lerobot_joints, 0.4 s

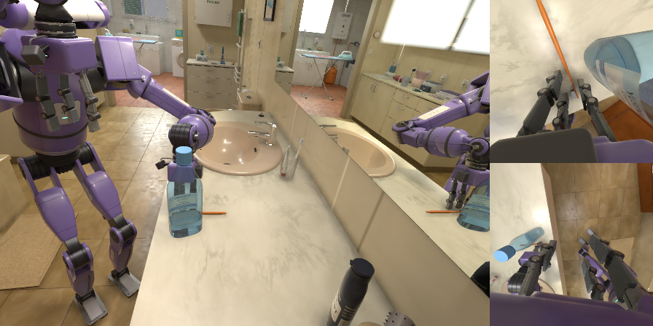R joints 151 75 -94 118 -56 89 133, 450 -99 1189, 0 0 -100, -88 -47 0, 60. L joints 54 53 -30 120 58 -96 96, 508 136 843, 13 -13 -98, 59 -78 18, 27. Torso joints 427. Camera 1050 -301 1413, -50 71 -49, 78 62 9
{"right_j1.pos": 151.0, "right_j2.pos": 74.9, "right_j3.pos": -94.1, "right_j4.pos": 117.6, "right_j5.pos": -56.1, "right_j6.pos": 89.1, "right_j7.pos": 132.9, "right_grip.pos": 47, "left_j1.pos": 54.2, "left_j2.pos": 52.7, "left_j3.pos": -29.5, "left_j4.pos": 120.0, "left_j5.pos": 57.7, "left_j6.pos": -96.4, "left_j7.pos": 95.5, "left_grip.pos": 21, "t1.pos": 426.7}

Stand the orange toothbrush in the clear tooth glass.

{"right_j1.pos": 151.0, "right_j2.pos": 74.9, "right_j3.pos": -94.1, "right_j4.pos": 117.6, "right_j5.pos": -56.1, "right_j6.pos": 89.0, "right_j7.pos": 132.9, "right_grip.pos": 47, "left_j1.pos": 54.0, "left_j2.pos": 52.6, "left_j3.pos": -29.5, "left_j4.pos": 119.7, "left_j5.pos": 57.7, "left_j6.pos": -96.1, "left_j7.pos": 95.2, "left_grip.pos": 21, "t1.pos": 426.7}
